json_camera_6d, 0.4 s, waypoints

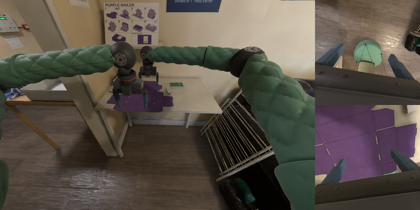R -63 -164 792, 0 74 67, 100 5 -6, 110. L -116 -2 485, 0 79 62, 100 3 -4, 110. Base. Camera 501, 0 -78 -62
{"right": {"position": [-0.063, -0.164, 0.792], "rotation": [0.077, -0.671, 0.738, 0.997, 0.050, -0.059], "gripper": 0.110}, "left": {"position": [-0.116, -0.002, 0.485], "rotation": [0.049, -0.618, 0.785, 0.999, 0.032, -0.037], "gripper": 0.110}, "base": [0.000, 0.000, 0.000]}

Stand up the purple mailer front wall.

{"right": {"position": [-0.063, -0.164, 0.791], "rotation": [0.077, -0.671, 0.738, 0.997, 0.050, -0.058], "gripper": 0.110}, "left": {"position": [-0.123, -0.003, 0.502], "rotation": [0.049, -0.619, 0.784, 0.999, 0.033, -0.037], "gripper": 0.070}, "base": [0.000, -0.001, 0.000]}
